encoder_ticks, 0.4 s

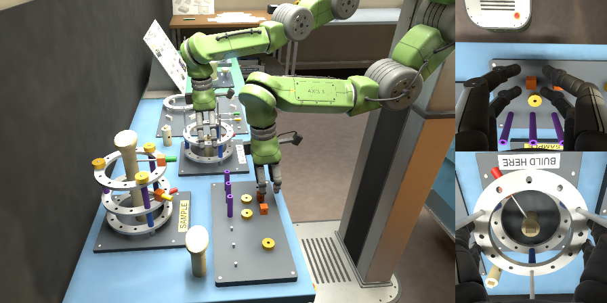R joints -23 9 52 27 38 -112 -30, 521 -2 80, -7 1 -100, 0 100 1, 126, tips 19 -81 142, 18 81 142, -18 81 142, -18 -81 142. L joints 5 -28 50 74 47 -131 -48, 374 228 51, -13 0 -99, 1 100 0, 28, tips 18 22 146, 18 -22 146, -18 -22 147, -18 22 147. Torso joints 822. Base. Camera 524 857 564, -6 -84 -54, -100 8 0
1786,2152,2642,2356,2485,773,1704,126,19,-81,142,18,81,142,-18,81,142,-18,-81,142,2109,1729,2620,2894,2583,557,1498,28,18,22,146,18,-22,146,-18,-22,147,-18,22,147,822,0,0,2048

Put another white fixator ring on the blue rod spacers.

1785,2155,2637,2354,2482,776,1704,126,18,-60,149,19,55,150,-17,50,151,-17,-51,151,2109,1730,2619,2894,2582,559,1497,28,18,22,146,18,-22,146,-18,-22,147,-18,22,147,822,0,0,2048
